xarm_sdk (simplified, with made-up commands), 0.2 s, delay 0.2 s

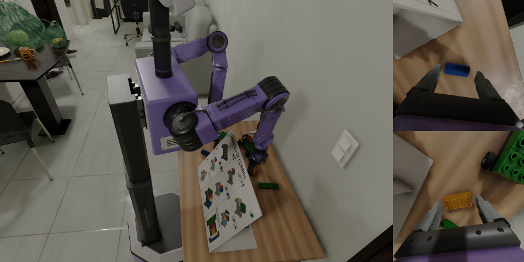R 455 -144 36, 0 0 -100, 84 55 0, 80. L 269 44 45, -13 -11 -99, -65 76 0, 80. Base. Camera -88 -759 934, 25 71 -66, 95 -31 3
right.set_servo_cartesian([455.1, -143.5, 36.1, 179.9, 0.1, 123.2])
right.set_gripper_position(726)
left.set_servo_cartesian([268.9, 43.9, 45.3, -179.8, -9.8, -139.8])
left.set_gripper_position(727)
base.move(0.0, 0.0, 0.0)

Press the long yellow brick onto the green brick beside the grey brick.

right.set_servo_cartesian([453.3, -144.0, 18.5, 179.9, 0.1, 123.2])
right.set_gripper_position(454)
left.set_servo_cartesian([269.2, 43.8, 45.3, -179.8, -9.8, -139.8])
